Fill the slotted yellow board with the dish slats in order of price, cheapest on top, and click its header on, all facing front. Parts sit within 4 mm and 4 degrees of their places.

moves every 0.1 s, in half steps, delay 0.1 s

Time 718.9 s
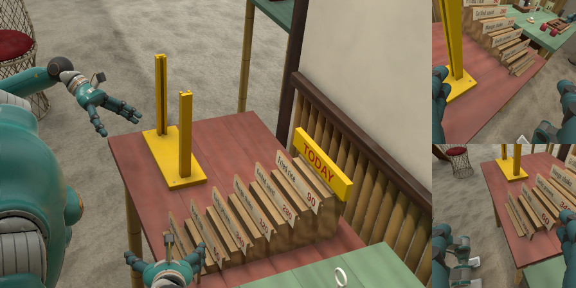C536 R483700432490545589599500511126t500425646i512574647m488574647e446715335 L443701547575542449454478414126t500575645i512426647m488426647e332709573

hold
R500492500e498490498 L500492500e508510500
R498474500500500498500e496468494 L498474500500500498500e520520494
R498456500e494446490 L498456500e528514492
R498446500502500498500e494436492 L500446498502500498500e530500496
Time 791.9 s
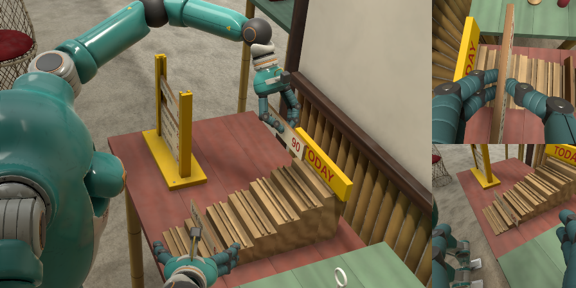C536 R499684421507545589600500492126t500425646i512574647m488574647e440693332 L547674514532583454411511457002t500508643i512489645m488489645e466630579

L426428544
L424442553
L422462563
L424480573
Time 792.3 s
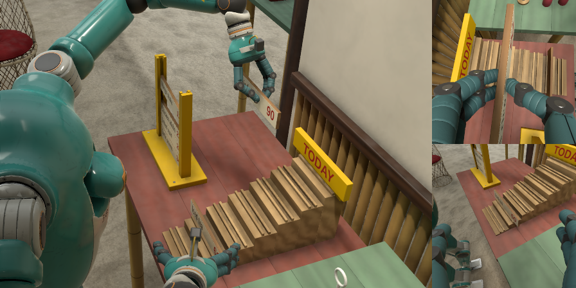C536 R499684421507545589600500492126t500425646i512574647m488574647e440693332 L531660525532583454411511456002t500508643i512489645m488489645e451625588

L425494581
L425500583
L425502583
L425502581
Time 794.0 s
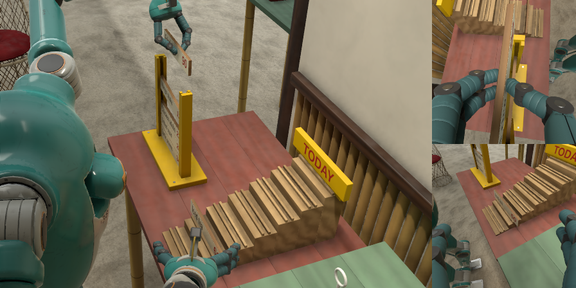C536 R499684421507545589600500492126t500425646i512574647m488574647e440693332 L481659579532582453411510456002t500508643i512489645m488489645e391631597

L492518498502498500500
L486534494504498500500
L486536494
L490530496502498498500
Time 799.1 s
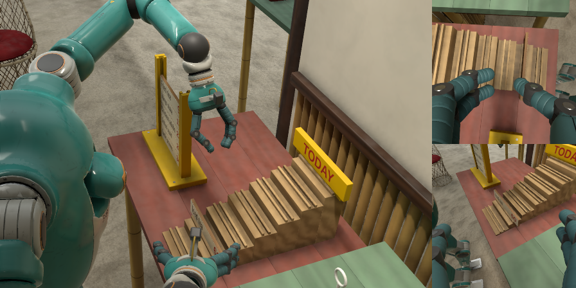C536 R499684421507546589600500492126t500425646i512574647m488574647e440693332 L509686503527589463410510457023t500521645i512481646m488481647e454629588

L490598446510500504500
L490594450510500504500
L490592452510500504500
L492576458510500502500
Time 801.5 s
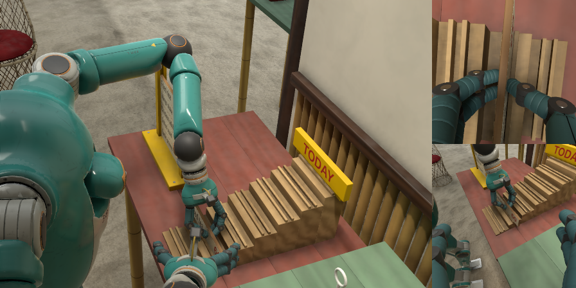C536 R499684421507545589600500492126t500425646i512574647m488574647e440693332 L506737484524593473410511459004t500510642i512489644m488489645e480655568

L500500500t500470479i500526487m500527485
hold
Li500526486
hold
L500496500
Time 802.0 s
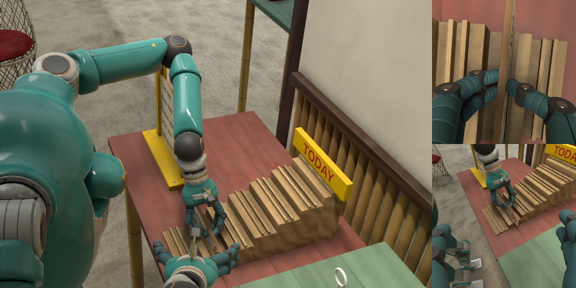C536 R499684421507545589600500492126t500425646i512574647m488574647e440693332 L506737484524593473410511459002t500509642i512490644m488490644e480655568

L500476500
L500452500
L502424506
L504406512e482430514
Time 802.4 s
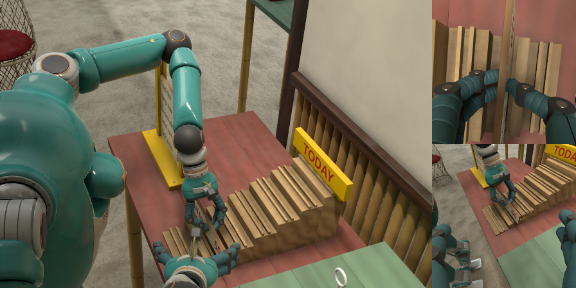C536 R499684421507545589600500492126t500425646i512574647m488574647e440693332 L506730484524593473410511459002t500509642i512490644m488490644e479652568

L506398520e474424518
L506398526
L508400534
L510400540
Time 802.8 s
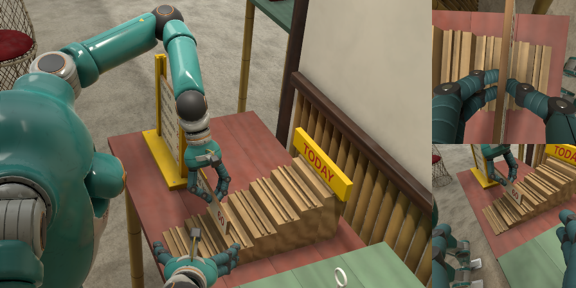C536 R499684421507545589600500492126t500425646i512574647m488574647e440693332 L507709489524593473410512459002t500509642i512490644m488490644e474637573

L510402542
L510402542
L510402542e456460520
L510404542e460462514
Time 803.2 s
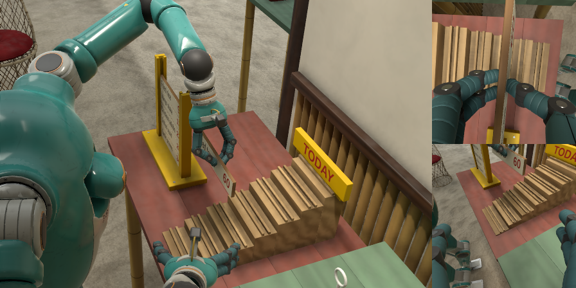C536 R499684421507545589600500492126t500425646i512574647m488574647e440693332 L509687498524593474410512459002t500509642i512490644m488490644e464628580

L506406548e458468516
L502412556
L492424570
L483440580
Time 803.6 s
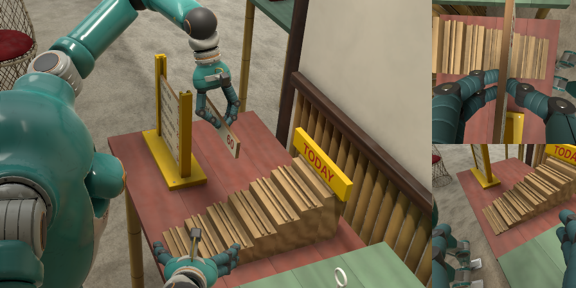C536 R499684421507545589600500492126t500425646i512574647m488574647e440693332 L510668509524593474410512459002t500509642i512490644m488490644e455621584

L471464590
L461486596500500502500
L457498596
L455502596
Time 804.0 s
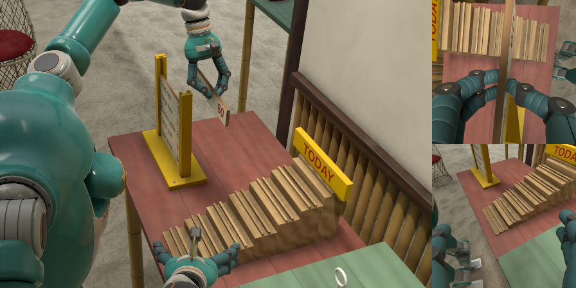C536 R499684421507545589600500492126t500425646i512574647m488574647e440693332 L504661529524594474410511459002t500509642i512490644m488490644e439622593

L455502596
L457502596500500500500
L457502596
L457502594
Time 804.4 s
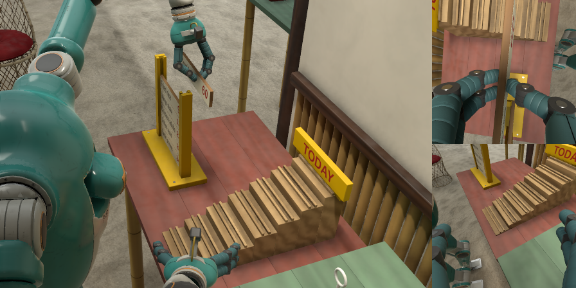C536 R499684421507545589600500492126t500425646i512574647m488574647e440693332 L494662550524593473410511459002t500509642i512490644m488490644e419626599

L457502592
L461500584
L470500564
L482502540
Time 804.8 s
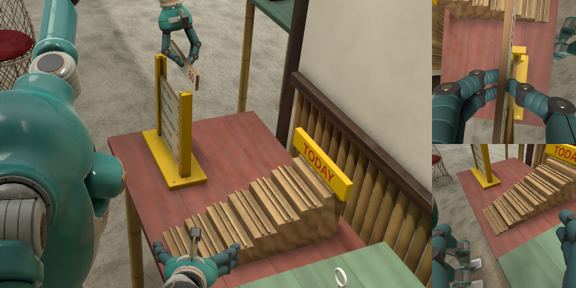C536 R499684421507545589600500492126t500425646i512574647m488574647e440693332 L485662569524593473410511459002t500509642i512490644m488490644e403628599

L492502520
hold
Lt500471480i500526485
hold
L498500500
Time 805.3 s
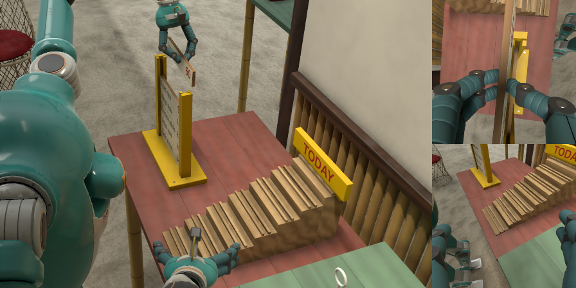C536 R499684421507545589600500492126t500425646i512574647m488574647e440693332 L484662572523594474410511459002t500509642i512490644m488490644e399628598

L486508512502500498500e482510500
L474516524
L474518524502498496500
L480520518
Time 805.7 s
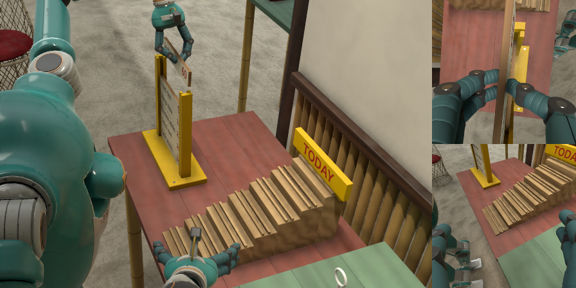C536 R499684421507545589600500492126t500425646i512574647m488574647e440693332 L480664576524594475410512459002t500509642i512490644m488490644e396630598

L488522510
L496522506
L498522502
L500522500
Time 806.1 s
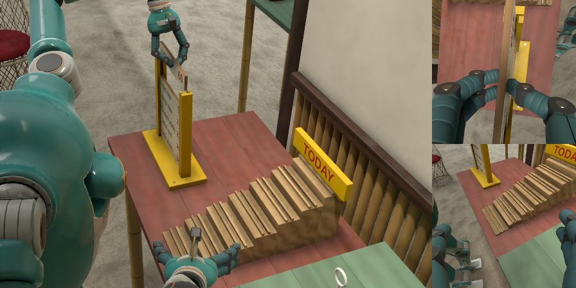C536 R499684421507545589600500492126t500425646i512574647m488574647e440693332 L478669578525594475410513458002t500509642i512490644m488490644e391631597

L500522500
L500520500
hold
L500504500
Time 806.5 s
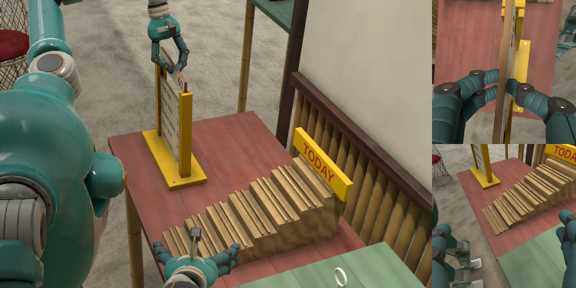C536 R499684421507545589600500492126t500425646i512574647m488574647e440693332 L478673578525594475410513458002t500509642i512490644m488490644e390631597

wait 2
L500502500t500470479i500526486
L500520500
L500540500
L500546500
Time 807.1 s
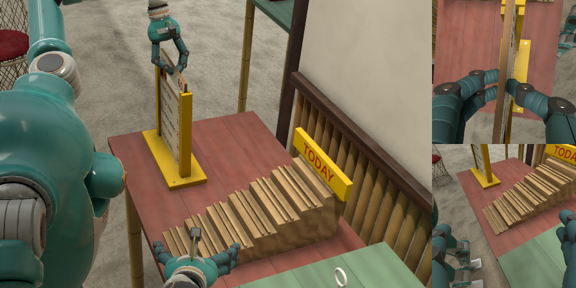C536 R499684421507545589600500492126t500425646i512574647m488574647e440693332 L478675578525594475410513458002t500509642i512490644m488490644e390631597

L500540500
L500530500
L500520500
L500510500
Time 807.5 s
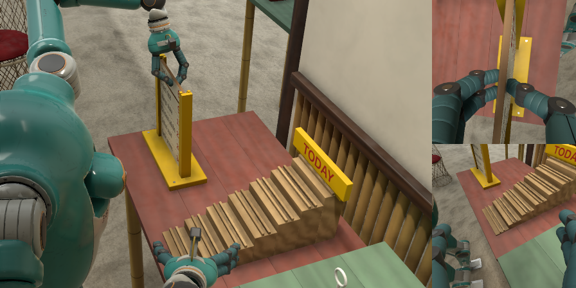C536 R499684421507545589600500492126t500425646i512574647m488574647e440693332 L478684577525594475410513458002t500509642i512490644m488490644e389631596

hold
hold
Lt500483491i500514494m500514494
Lt500501500i500501500m500501500
L500490500t500501500i500499500m500499500
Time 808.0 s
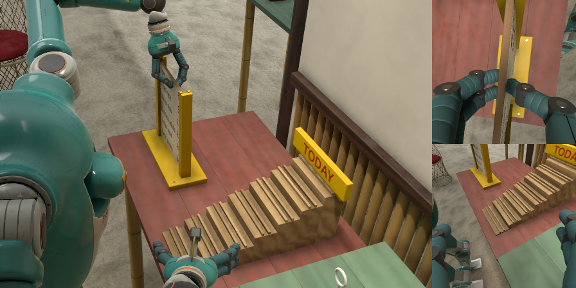C536 R499684421507545589600500492126t500425646i512574647m488574647e440693332 L478685577525593475410513458003t500509642i512489645m488489645e389631596

L500468500t500502500i500498500m500498500
L504438498494500498500t500502500i500496500m500497500
L506416496486500496500t500509501i500491500m500490500
L524420482482502496500t500514502i500489501m500488501
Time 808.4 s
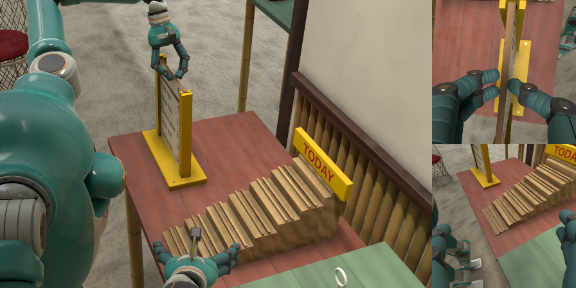C536 R499684421507545589600500492126t500425646i512574647m488574647e440693332 L478676577526593472410513458010t500513643i512486645m488486645e389630596

L552446460484502496500t500511502i500491501
L576474443486500496500i500494501
L584492435490500498500t500503501m500497501
L584500435494500498500i500498501
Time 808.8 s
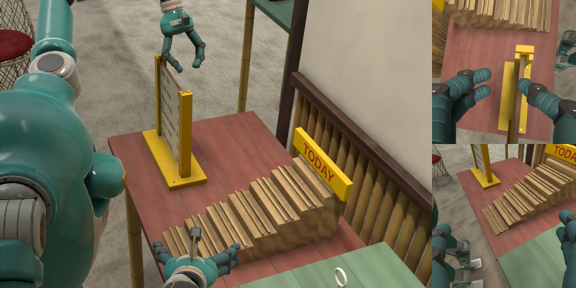C536 R499684421507545589600500492126t500425646i512574647m488574647e440693332 L490666568528588462410510457032t500525645i512476646m488476646e399629599

L584502435496500496500
L584504435494500496500
L582504435
L582502435494500498500e586494485
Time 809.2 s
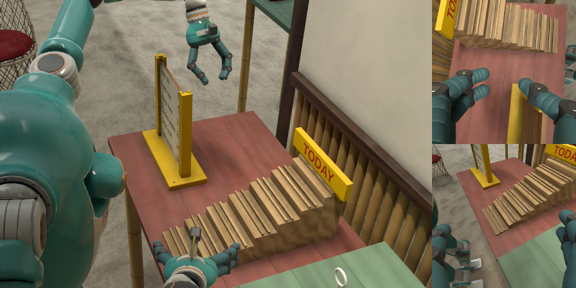C536 R499684421507545589600500492126t500425646i512574647m488574647e440693332 L508666554529586458410510457035t500526645i512474647m488474647e418628599

L584502433494500496500e586494481
L584504435496498496500e586496475
L586506437496498496500e588500469
L588506441496500496500e588502463
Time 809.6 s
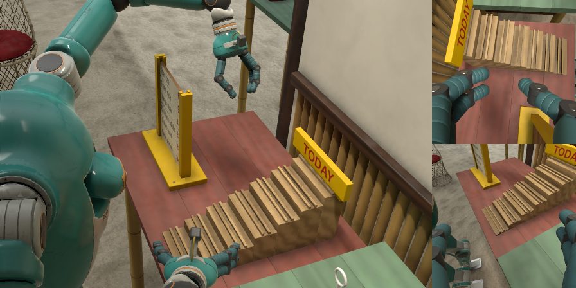C536 R499684421507546589600500492126t500425646i512574647m488574647e440693332 L526667539531584456410510457035t500526645i512474647m488474647e438627595

L590508445496500498500e586504457
L590514449496500498500e584508453
L592514451
L594516457498500498500
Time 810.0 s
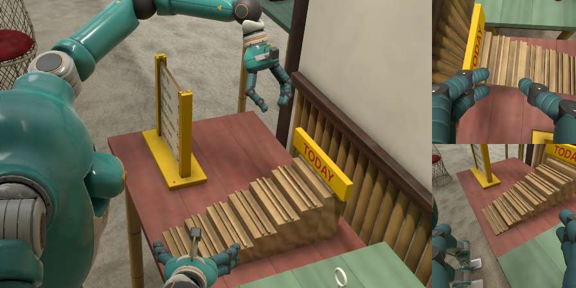C536 R499684421507546589600500492126t500425646i512574647m488574647e440693332 L545669528531582453410509457035t500526645i512474647m488474647e457628586

L596514461
L594520467
L592520471
L576518477500498498500
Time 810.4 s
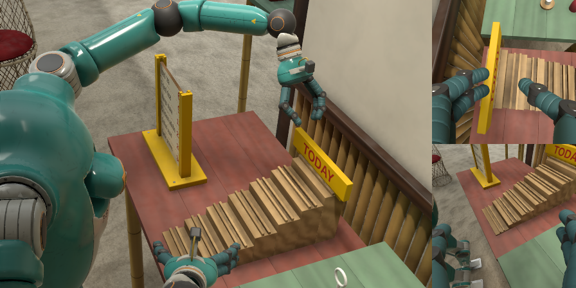C536 R499684421507546589600500492126t500425646i512574647m488574647e440693332 L566673519531582452410509457035t500526645i512474647m488474647e474633571

L554512486
L530506494
L514502498
hold
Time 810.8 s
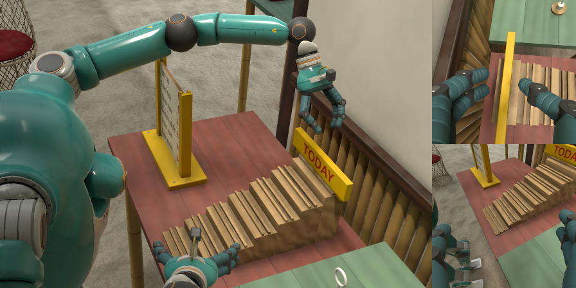C536 R499684421507545589600500492126t500425646i512574647m488574647e440693332 L576675516532582452411509456035t500526645i512474647m488474647e484637557

hold
hold
L500522502
L500548502
L500568502
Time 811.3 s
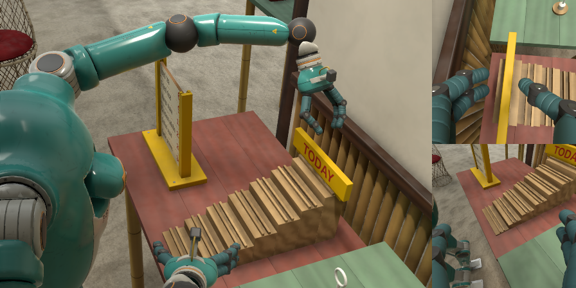C536 R499684421507545589600500492126t500425646i512574647m488574647e440693332 L576677516532582452411510456035t500526645i512474647m488474647e484637557

L500570500
L500560500
L500546500e500516504
L500536500
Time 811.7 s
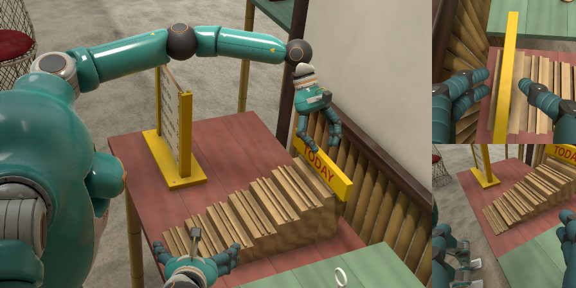C536 R499684421507545589600500492126t500425646i512574647m488574647e440693332 L576691517532582452411510456035t500526645i512474647m488474647e484644560

L500534500t500496500i500504500m500505500
L500532500i500505500
L500526500t500495500i500505500m500505500
L500516500t500496499i500504499m500504499
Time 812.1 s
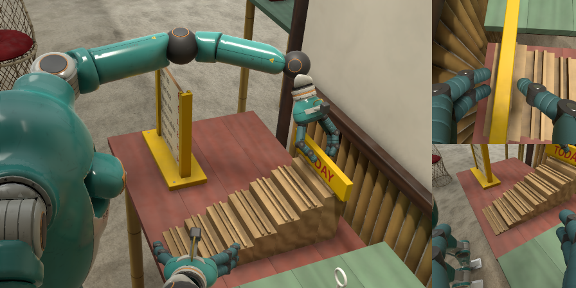C536 R499684421507545589600500492126t500425646i512574647m488574647e440693332 L576698517532582452411510456030t500524645i512477647m488478647e484647560

Lt500484494i500512496m500513496
L500500500t500495499i500504499m500504499
Lt500489496i500509497m500509497
Lt500478489i500518493m500519492
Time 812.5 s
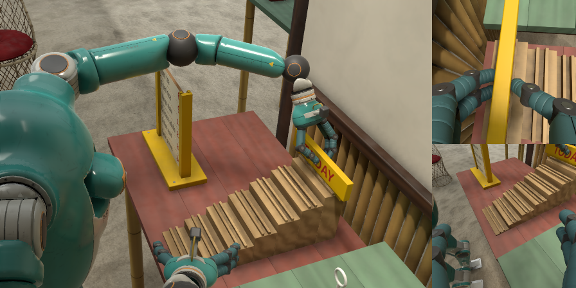C536 R499684421507545589600500492126t500425646i512574647m488574647e440693332 L576700517532582452411510456015t500516643i512484645m488484645e484648560

Lt500467478i500528486m500528485
Lt500468479
Lt500467479i500528486m500528485
hold
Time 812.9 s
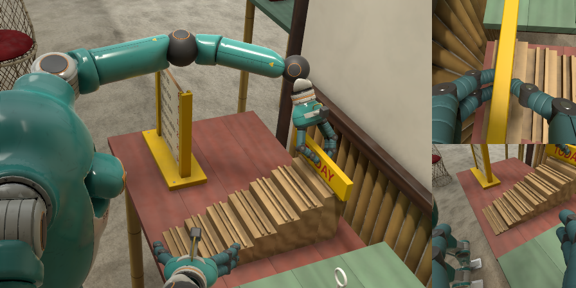C536 R499684421507545589600500492126t500425646i512574647m488574647e440693332 L576701517532582452411510456011t500514642i512485645m488485645e484648560

hold
L500474500
L498446500
L486420502
L468410508
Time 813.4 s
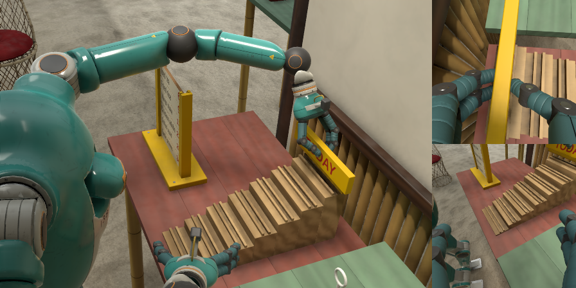C536 R499684421507545589600500492126t500425646i512574647m488574647e440693332 L576693517532582452411510456011t500514642i512485645m488485645e484646560

L450406516
L434416520498502500500
L422426523e436452562
L416434525e430454560
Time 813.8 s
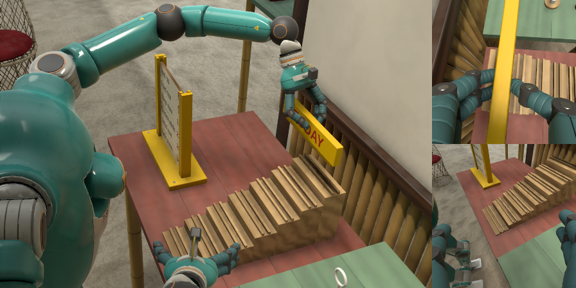C536 R499684421507545589600500492126t500425646i512574647m488574647e440693332 L564674520533581452411510456011t500514642i512485645m488485645e476635570

L412440529
L410448537
L410454547
L412466555
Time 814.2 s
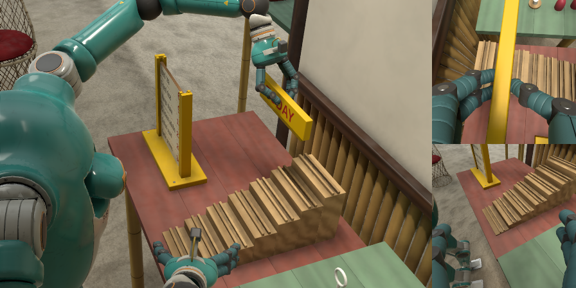C536 R499684421507545589600500492126t500425646i512574647m488574647e440693332 L545662527533581452411510456011t500514642i512485645m488485645e460627583

L414480563
L418492571
L421500575
L421500577500500500500
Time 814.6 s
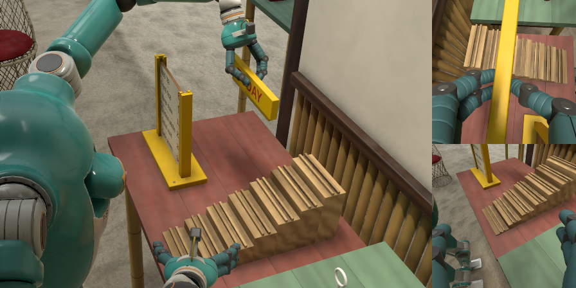C536 R499684421507545589600500492126t500425646i512574647m488574647e440693332 L527658541533581452411510456011t500514642i512485645m488485645e442627593

L419502577
L419500577
L421502575
L421502575
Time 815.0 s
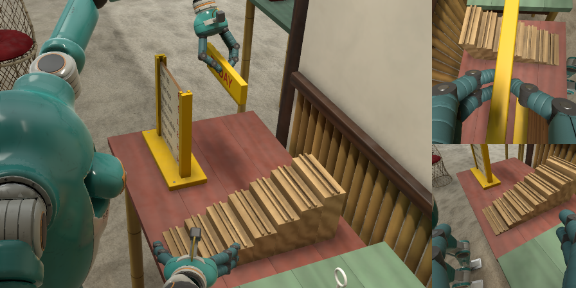C536 R499684421507545589600500492126t500425646i512574647m488574647e440693332 L510659558533581452411510456011t500514642i512485645m488485645e421628599

L421502575
L421502577
L424502573
L430502566e440510492
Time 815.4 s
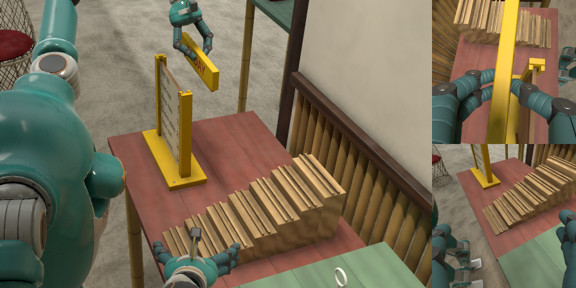C536 R499684421507545589600500492126t500425646i512574647m488574647e440693332 L493659574533581452411510456011t500514642i512485645m488485645e403628599

L446500550500500500500
L466500532
L484502516
hold
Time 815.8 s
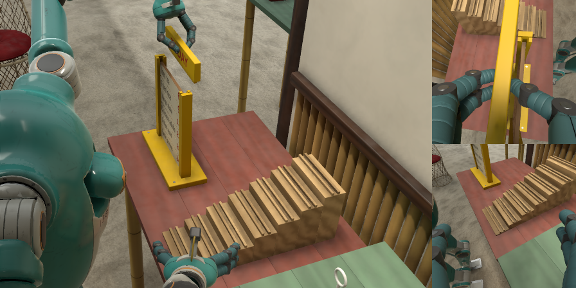C536 R498684421507545589600500492126t500425646i512574647m488574647e440693332 L483660584533581452411510456011t500514642i512485645m488485645e393630597

L500498500
hold
L496500500
L484504494
L470508486
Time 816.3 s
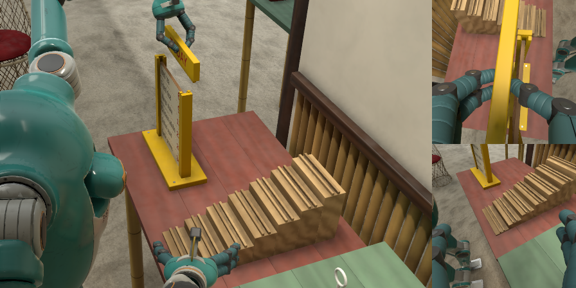C536 R499684421507545589600500492126t500425646i512574647m488574647e440693332 L482660584533581452411510456011t500514642i512485645m488485645e392630597

L470512486502498500500
L480516490
L490520496t500468480m500529485
L498520500
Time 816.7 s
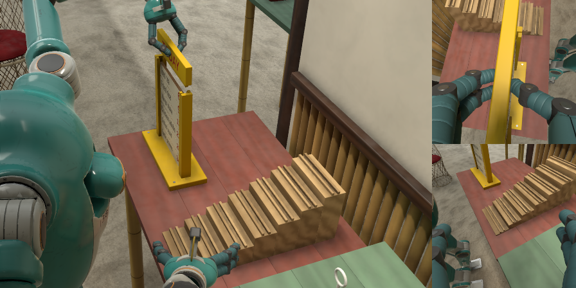C536 R498684421507545589600500492126t500425646i512574647m488574647e440693332 L477662581533582453411511456011t500514642i512485645m488485645e386631595

L500520500
L498520500
hold
L500502500
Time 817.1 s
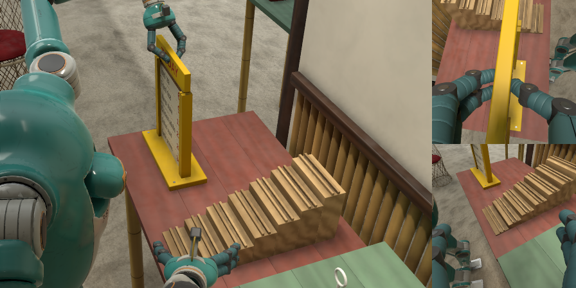C536 R499684421507545589600500492126t500425646i512574647m488574647e440693332 L476667581533582453411510456011t500514642i512485645m488486645e385631595

hold
hold
L500504500
L500510500
L500512500
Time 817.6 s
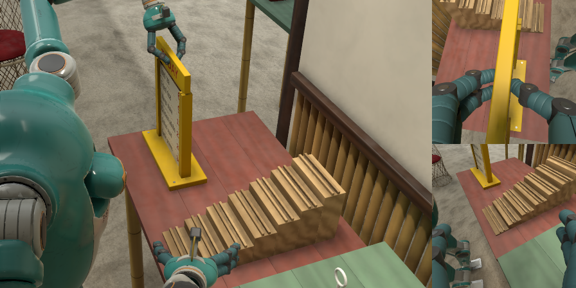C536 R499684421507545589600500492126t500425646i512574647m488574647e440693332 L476668581533582453411510456011t500514642i512485645m488486645e384631595

L500510500
L500514500
L500518500
L500518502
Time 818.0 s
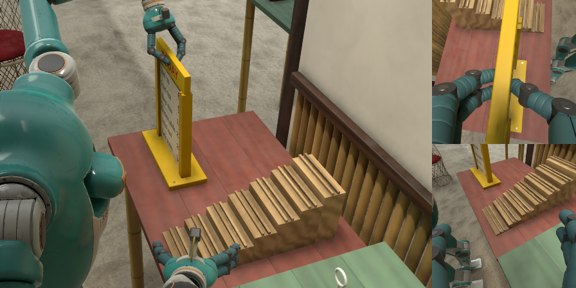C536 R498684421507545589600500492126t500425646i512574647m488574647e440693332 L476669581534581453411511456011t500514642i512485645m488486645e384631595

hold
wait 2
L500506502
L500498502
L500496502
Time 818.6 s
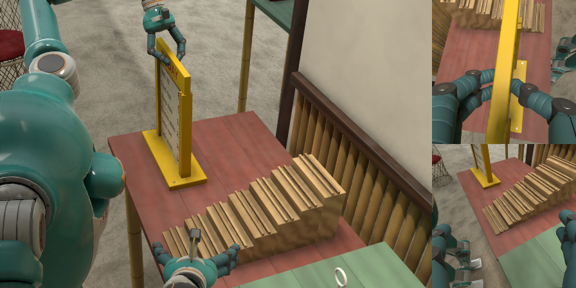C536 R498684421507545589600500492126t500425646i512574647m488574647e440693332 L476668581534581453411511456011t500514642i512485645m488485645e384631595

hold
hold
hold
Lt500474485i500521490m500522490
Lt500491496i500508497m500508497
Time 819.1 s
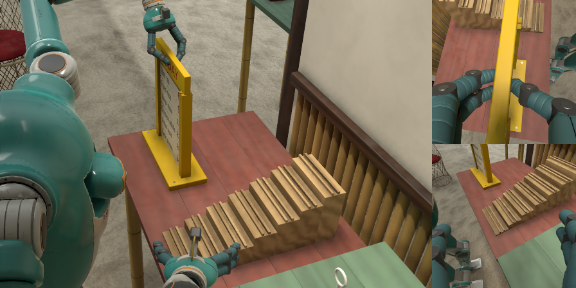C536 R499684421507545589600500492126t500425646i512574647m488574647e440693332 L476668581533582453411510456011t500514643i512485645m488486645e384631595

L500494500t500501500i500499500m500499500
L500478500t500502500i500498500m500498500
L498456498t500499500i500500499m500500499
L498434494t500500499i500499500m500499500
L496420488t500503500i500496500m500497500e520502508
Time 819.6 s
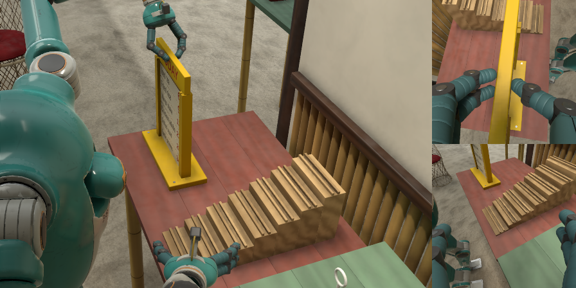C536 R499684421507545589600500492126t500425646i512574647m488574647e440693332 L476663581533582453411511456016t500516643i512484645m488483645e385630595

L494418478t500514502i500486502m500487501
L494426472t500507502i500494501m500494501
L494444476t500513502i500488501m500488501
L496462484
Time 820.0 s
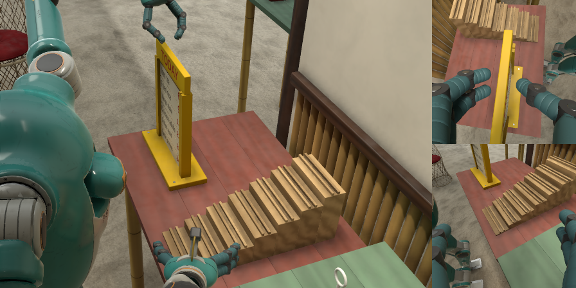C536 R499684421507545589600500492126t500425646i512574647m488574647e440693332 L475647577533582453411511455033t500525644i512475646m488475646e388630596

hold
L500496498t500504500
L500500500t500502500
Lm500499500
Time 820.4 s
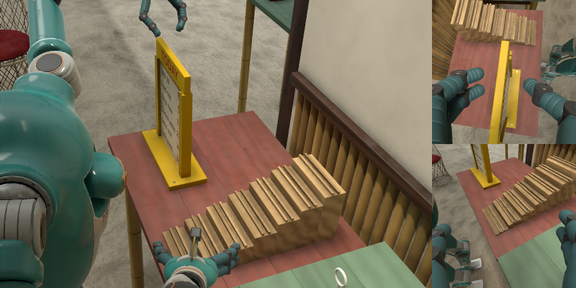C536 R499684421507545589600500492126t500425646i512574647m488574647e440693332 L475642575533582453411511455048t500533645i512468646m488468647e390630597

hold
hold
hold
hold
